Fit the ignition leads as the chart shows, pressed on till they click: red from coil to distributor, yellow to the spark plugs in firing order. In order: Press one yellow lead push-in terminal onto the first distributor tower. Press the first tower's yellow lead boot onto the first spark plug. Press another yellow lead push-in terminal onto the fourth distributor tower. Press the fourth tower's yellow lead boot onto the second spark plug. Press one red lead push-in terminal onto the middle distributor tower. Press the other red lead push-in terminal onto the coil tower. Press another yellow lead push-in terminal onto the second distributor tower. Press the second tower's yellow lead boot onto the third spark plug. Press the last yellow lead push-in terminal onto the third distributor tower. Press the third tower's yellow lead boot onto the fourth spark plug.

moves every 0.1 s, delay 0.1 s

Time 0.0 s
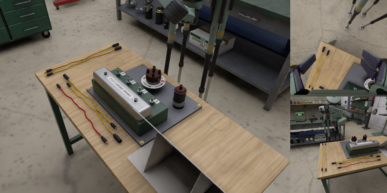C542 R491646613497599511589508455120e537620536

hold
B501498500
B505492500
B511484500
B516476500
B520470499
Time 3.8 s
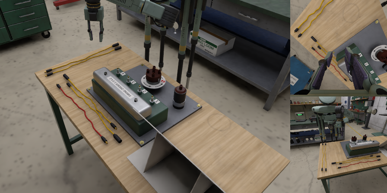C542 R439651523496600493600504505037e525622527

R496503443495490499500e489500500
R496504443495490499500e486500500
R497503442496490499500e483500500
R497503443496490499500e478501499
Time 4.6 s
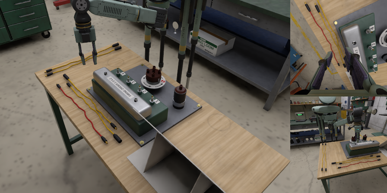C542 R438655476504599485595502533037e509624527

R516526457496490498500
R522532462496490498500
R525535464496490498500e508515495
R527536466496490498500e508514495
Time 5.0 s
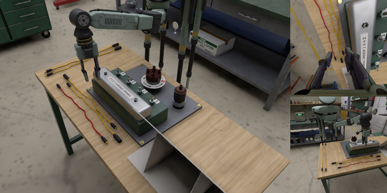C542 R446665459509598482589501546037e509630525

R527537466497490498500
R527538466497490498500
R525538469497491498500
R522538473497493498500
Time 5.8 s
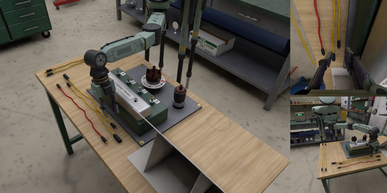C542 R463695438518596479577499563037e508646521

R500513500
hold
hold
R499499500
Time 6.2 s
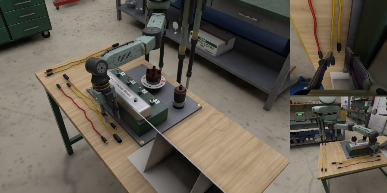C542 R463700438518596479577500564037e509648521

R499501500500500501485
R500507500501500501500
R502515500502500502500
R502521500503500502500
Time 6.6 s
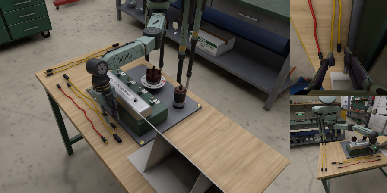C542 R463703438517597480577500564023e509649521

R502524500503500502500
R501519500
R500512500
R500505500
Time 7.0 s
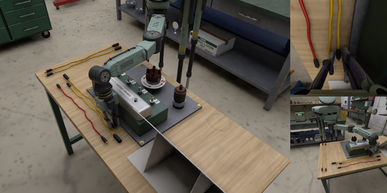C542 R464710438515597482577500564022e509653521

hold
R500501500500500500479
hold
hold
hold
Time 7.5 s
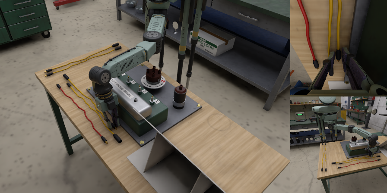C542 R464711438515597482577500564015e509654521

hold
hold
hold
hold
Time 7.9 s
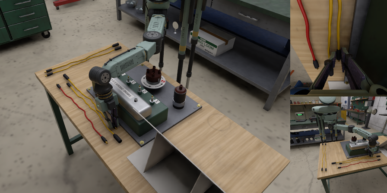C542 R464711438515597482577500564014e509654521

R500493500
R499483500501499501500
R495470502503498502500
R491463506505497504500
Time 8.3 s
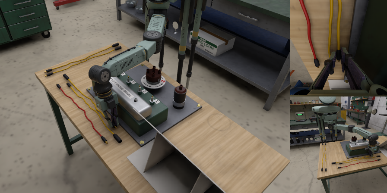C542 R464706438514598483577500564015e507651521

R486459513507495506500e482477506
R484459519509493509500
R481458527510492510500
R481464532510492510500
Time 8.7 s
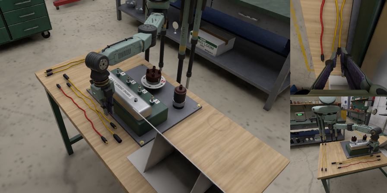C542 R458689444505600494571501570003e502642523

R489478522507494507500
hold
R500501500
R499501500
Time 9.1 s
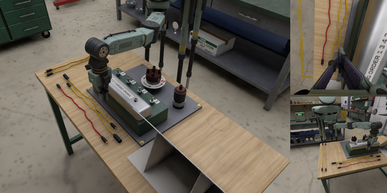C542 R454682451497600502566501575000e505640523

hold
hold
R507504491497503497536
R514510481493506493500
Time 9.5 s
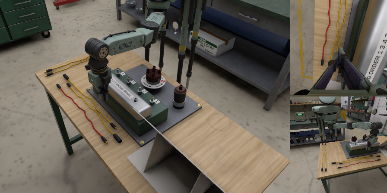C542 R454682451497600502567500575000e504640523

R519517474490508490500
R519523473490508490500
R517527477491507491500
R512529483493505494500
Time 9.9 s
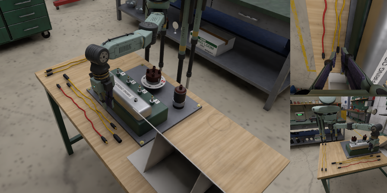C542 R461689441509599489574500567023e504644522

R506526491496503497500
R502522497
R500513500
R500505500
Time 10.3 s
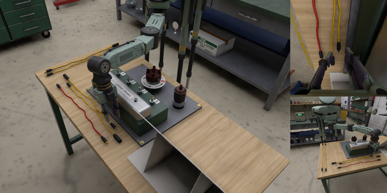C542 R464699438513598484577500564036e507649521

hold
hold
R500508500500500499485
R500517500499500499500e504505499
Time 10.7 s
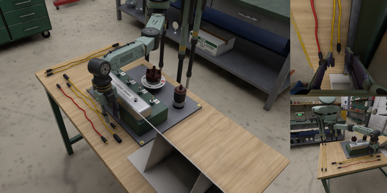C542 R464701437514598484577500564034e507649521

R500524501
R501524501
R501519501500500500500
R500512500
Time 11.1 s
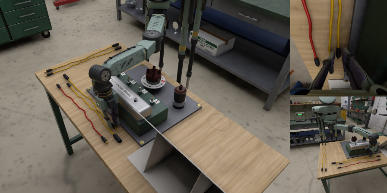C542 R464710438514598483577500564021e509653521

R500505499
R500503500
hold
R500503500500500500479
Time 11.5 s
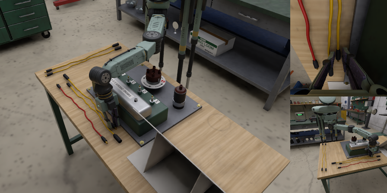C542 R464711438514598483577500564021e509654521

hold
hold
R499503499
hold
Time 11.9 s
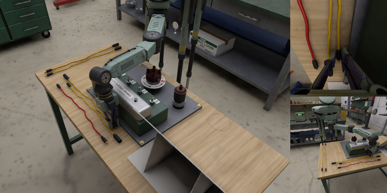C542 R464711438515598483577499564014e509654521

hold
hold
hold
R498495500
R497485501
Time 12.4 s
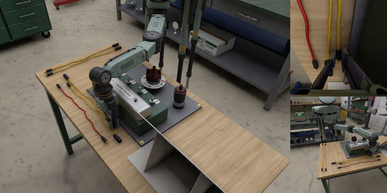C542 R464710438514598483577500564014e509654521

R495472505502499502500
R492464510504497504500
R487460516506496505500
R482456522508494507500e490477504
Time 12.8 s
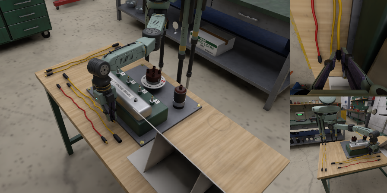C542 R461697442510599488575500567014e507647521

R480456526509493508500e490478504
R478454528509493509500e491478504
R478458530510493510500
R480462533510493510500
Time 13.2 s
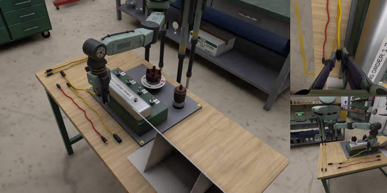C542 R452678453498600501568501574014e505639523

R485470538509493510500
R489476544509493510500
R493483550509493511500e547506496
R495488555509493512500e550512497
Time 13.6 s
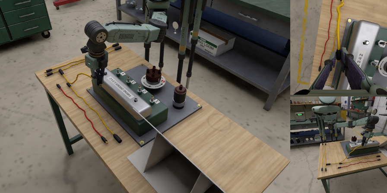C542 R446668470484598511560501580014e518639522

R496490557509493512500
R496490557509493512500
R496490557509493511500
R496491556509493512500e534520504
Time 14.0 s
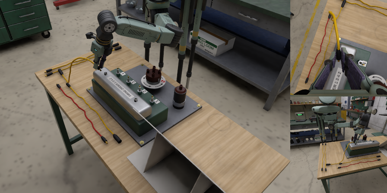C542 R445663494467593518551501586014e536646522

R500491554508493512500
R506492551508493513500
R518493544507493513500
R529496534507494513500
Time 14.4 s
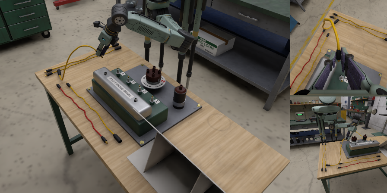C542 R447660514449583522541501591014e551656526

R541498527506494513500e551536525
R548499522506494513500e552538532
R552499520506493513500
R554499518505493513500
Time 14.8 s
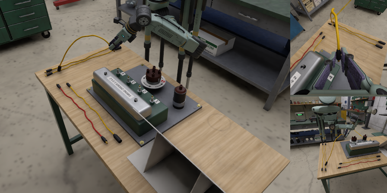C542 R466659524433571522532501595014e572671538

R553500513505493512500
R553501507504494513500
R551501497504494513500
R549501488503494513500
